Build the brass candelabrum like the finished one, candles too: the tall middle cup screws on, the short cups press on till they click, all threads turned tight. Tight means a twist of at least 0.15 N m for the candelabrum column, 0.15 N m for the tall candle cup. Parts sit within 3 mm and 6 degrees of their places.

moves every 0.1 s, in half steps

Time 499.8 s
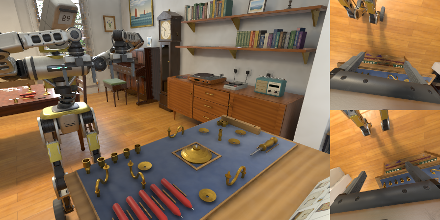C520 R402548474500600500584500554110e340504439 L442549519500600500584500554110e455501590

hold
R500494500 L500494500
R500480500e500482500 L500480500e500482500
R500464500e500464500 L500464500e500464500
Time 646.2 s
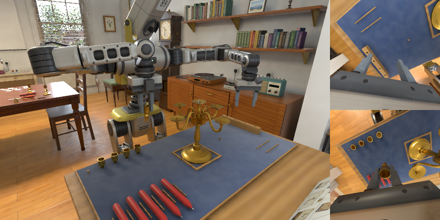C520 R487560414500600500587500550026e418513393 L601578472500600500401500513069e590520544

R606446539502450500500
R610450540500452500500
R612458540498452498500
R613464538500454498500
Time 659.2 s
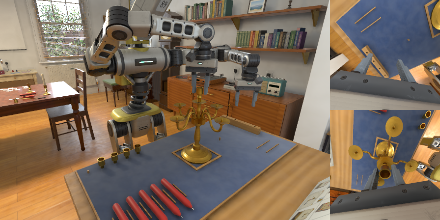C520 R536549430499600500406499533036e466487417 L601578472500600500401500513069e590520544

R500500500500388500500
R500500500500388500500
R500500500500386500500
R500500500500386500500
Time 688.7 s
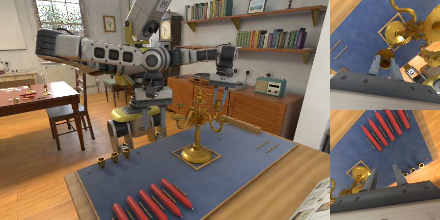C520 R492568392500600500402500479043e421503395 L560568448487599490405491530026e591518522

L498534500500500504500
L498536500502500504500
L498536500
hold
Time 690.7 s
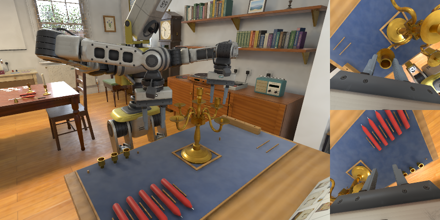C520 R491568393500600501403500476043e420503395 L559565447494600496405496530043e589514516

R435522547506462503500 L500462502
R415538559508456503500 L506460505
R405554566510450505500e423524510 L522468516500498498500
R403564566509444507500 L543482535502494498500
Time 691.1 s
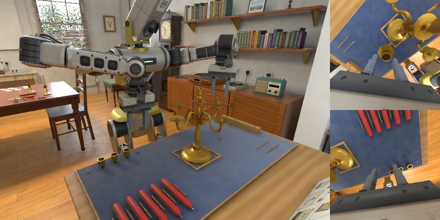C520 R474576404497600505415500447043e406508397 L561557449495600496404496529043e589511518

R405570562509438509500 L569506552502488496500
R410580555509432509500 L590528560502486496500
R417590542509426511500 L600554561504486496500e502522573
R428594531507424513500 L601570553504488496500
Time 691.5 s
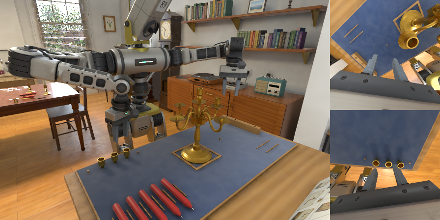C520 R455593416487599507451500413043e395516399 L578562461497600498402498520043e591515533

R450580519505438511500 L597572548502490496500
R471560509503458506500e504536496 L591568548502492496500
R488532503500480504500 L574550540502494496500
R496510500500494502500 L551534528
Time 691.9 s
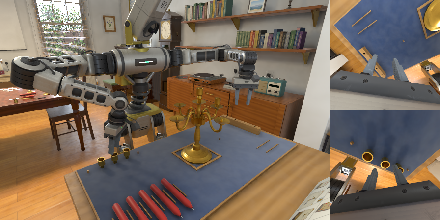C520 R448606419479598504482500402043e396523398 L597576470499600500401500514043e590521542

L527516515
L510506505
R500500500
hold
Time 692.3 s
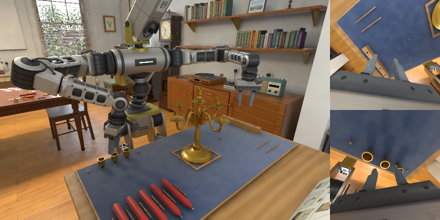C520 R448606419479598504483500402043e396523398 L601578472500600500401500514043e590522544

R500504500
R500520500
R498538498
R498546498
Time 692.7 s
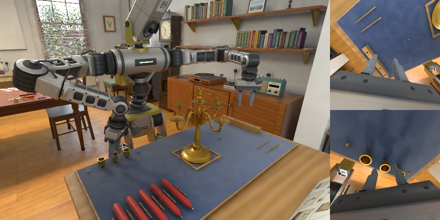C520 R447611418479598504482500402043e397525397 L601578472500600500401500514043e590522544

R498542498
R500526498
R500510500
hold
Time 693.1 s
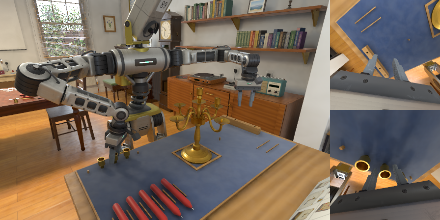C520 R447616418479598504483500402043e399528397 L601578472500600500401500514043e590521544

R500500500500500500460
R500500500500500500460
R500500500500500500472
hold
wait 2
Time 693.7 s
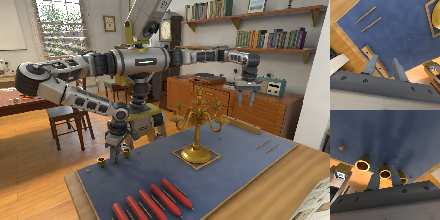C520 R447616418479598504483500402027e399528397 L601578472500600500401500514043e590521544

R500476500
R502454500
R516444500500498500500
R530444499500496500500
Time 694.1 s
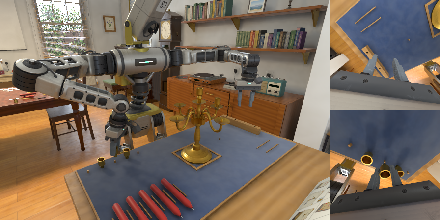C520 R449608418479598504483500401027e397525397 L601578472500600500401500514043e590522544

R549430497500494498500
R561418496500494498500
R569410497502494498500
R573408496502492498500
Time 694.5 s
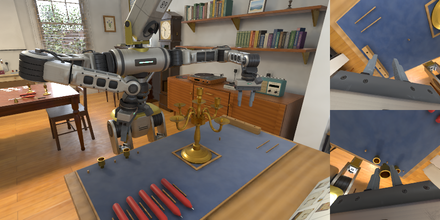C520 R463589418481598503488501401027e405517395 L601578472500600500401500514043e590521544

R577410494502492498500
R581416492500492498500
R587424491500494498500
R593430492502494498500
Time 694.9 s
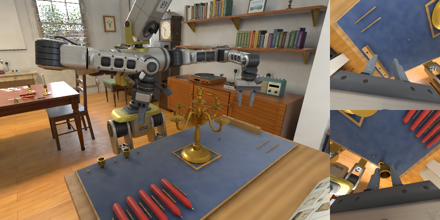C520 R480572416482598503493502400027e420509394 L601578472500600500401500514043e590521544

R600438490502494498500e588464509
R602448489500492498500
R602460489
R596472490500494498500
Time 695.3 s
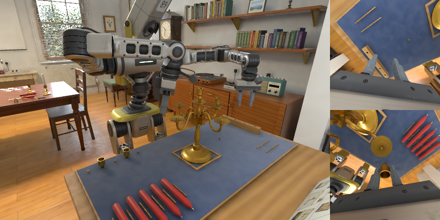C520 R502561414482598503498503400027e439503397 L601578472500600500401500514043e590521544

R577484492
R553496494500496500500
R526502497
R508502497
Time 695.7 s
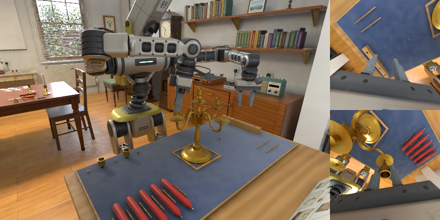C520 R512560413482598503501503400027e450503400 L601578472500600500401500514043e590521544

hold
hold
hold
R500504500
R500510500
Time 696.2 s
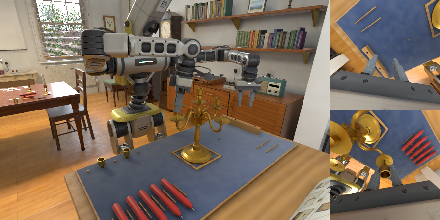C520 R512560413482598503501503400027e450504400 L601578472500600500401500514043e590521544

R500512498
R500512500
R500510500
R500510500
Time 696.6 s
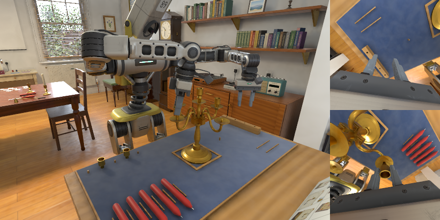C520 R512563412482598503501503400027e450505400 L601578472500600500401500514043e590521544

R500510500
R500512500
R500508500
R500504500
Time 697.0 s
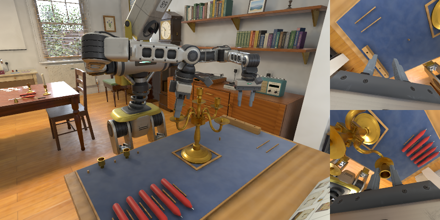C520 R512565413482598503501503400027e450506399 L601578472500600500401500514043e590521544

hold
hold
R498506500502500496500
R498512498505500492500
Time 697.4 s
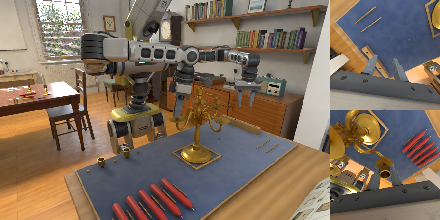C520 R511566412484599504501504400027e450506399 L601578472500600500401500514043e590521544

R496516498507500491500
R496518498507500491500
R498522498507500493500
R498526498507500493500
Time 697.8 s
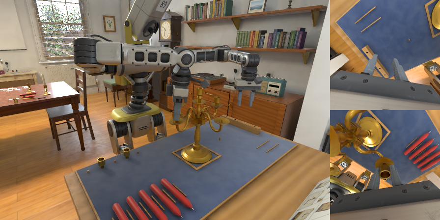C520 R511568412490599508501509400027e445509397 L601578472500600500401500514043e590521544

R498530500505500494500
R498534500504500496500
R498536500504500498500
R498536500
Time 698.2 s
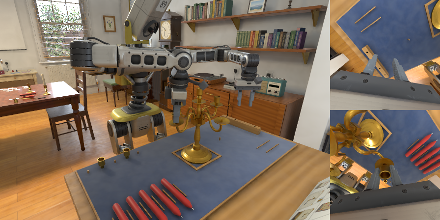C520 R511569412494599511501511401028e443510396 L601578473500600500401500514043e590521544

R498534500
hold
hold
R500518502500500504500
R500506502497500508500
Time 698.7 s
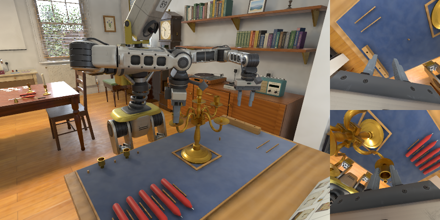C520 R511569412494599511501511401027e443511396 L601578473500600500401500514043e590521544

R502496502493500509500
R502488502493500511500
R502486502493500511500
R502486502493500509516
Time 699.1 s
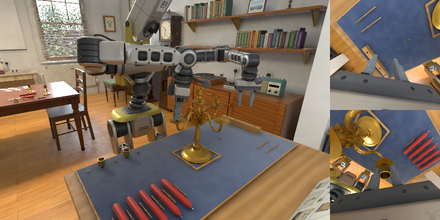C520 R512567412486599505500506400027e448508398 L601578472500600500401500514043e590521544

R500490500495500506500
hold
hold
hold
hold
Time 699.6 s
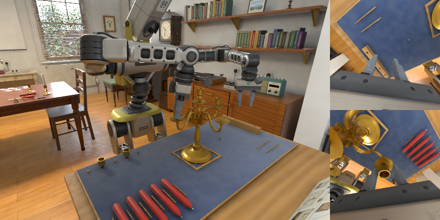C520 R511566412484599503500504400043e449507399 L601578472500600500401500514043e590521544

R502488500
R504472500
R506462499
R502462498
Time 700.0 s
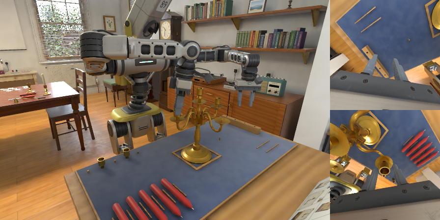C520 R512561412484599503500504400043e450505400 L601578472500600500401500514043e590521544

R480476498
R450492497500502502500
R418514495498504502500e428496480
R394530497498504504500e406504478
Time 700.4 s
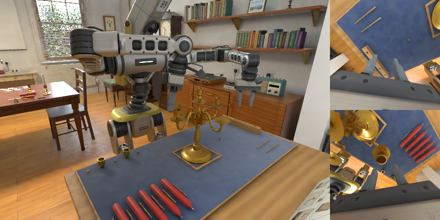C520 R503559412483599503499503400043e441503397 L601578472500600500401500514043e590521544

R384546498e395514481
R384556498500504504500
R388564498
R391568501498504502500
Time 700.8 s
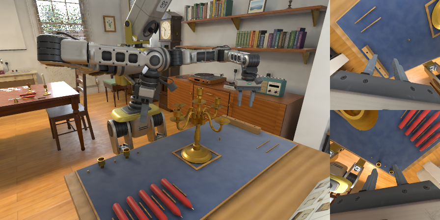C520 R481568411482598502497502400043e419507394 L601578472500600500401500514043e590521544

R396574499498504502500
R398578499
R400582497500502504500
R402582498500504504500
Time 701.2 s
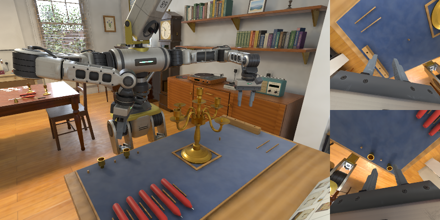C520 R456587411480598502494501400043e398517398 L601578472500600500401500514043e590521544

R408582496
R416578495
R434566495498502500500e447522531
R458548498e472510519
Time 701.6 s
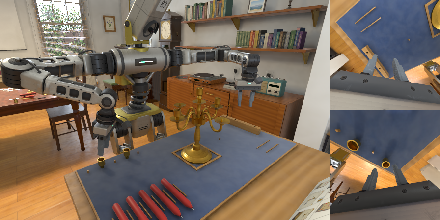C520 R439603410480598502492500400043e382524405 L601578472500600500401500514043e590521544

R480526498
hold
hold
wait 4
R502500498
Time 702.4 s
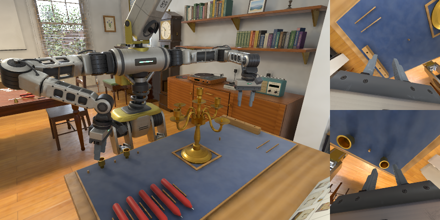C520 R436606410480598501492500400043e381525406 L601578472500600500401500514043e590521544

hold
hold
hold
R500520502
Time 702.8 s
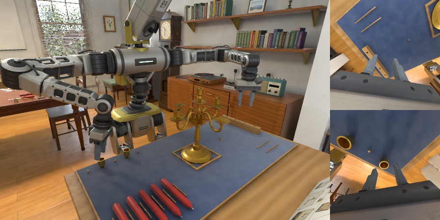C520 R436606410480598501492500400043e381525406 L601578472500600500401500514043e590521544

R500538502
R500546502
R500542500
R500526502
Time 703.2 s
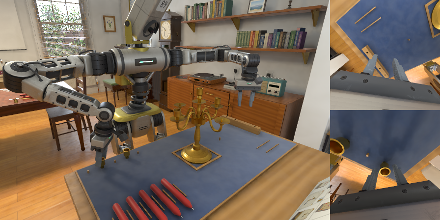C520 R436614410479598501492500400043e384527404 L601578472500600500401500514043e590521544

R500510500
hold
R500500500502500500460
R500500502502500500460
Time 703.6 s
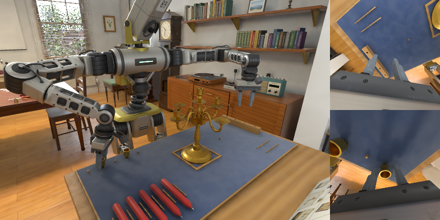C520 R436616410480598502492500400034e384528404 L601578472500600500401500514043e590521544

R502500500500500500466
hold
R500500500
hold
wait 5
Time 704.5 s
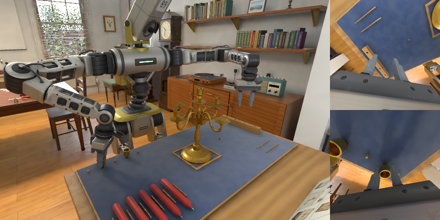C520 R436616410480598502492500400027e385528404 L601578472500600500401500514043e590521544

R498476502
R502454502
R519448508500498500500
R539452516500494502500
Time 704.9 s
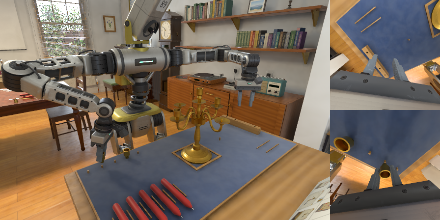C520 R437610411480598502492500400027e383526405 L601578472500600500401500514043e590521544

R561444529498488502500
R578432538498486500500
R588424545498486498500
R589422550500484500500
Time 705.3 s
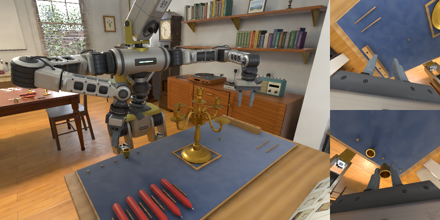C520 R451597417479598499500499400027e399521397 L601578472500600500401500514043e590521544

R587422551500484500500e613458474
R587424551498484500500e614450484
R591428554498484498500e617450496
R593432554500486498500e616454508
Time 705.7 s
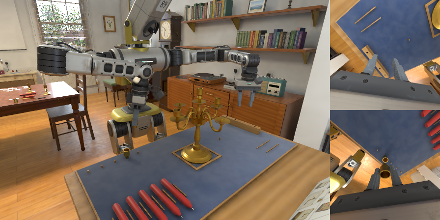C520 R472579430480598494514497401027e424512393 L601578472500600500401500514043e590521544

R597436554500486498500
R599442555500486500500
R603448557498486500500
R607456555498486498500
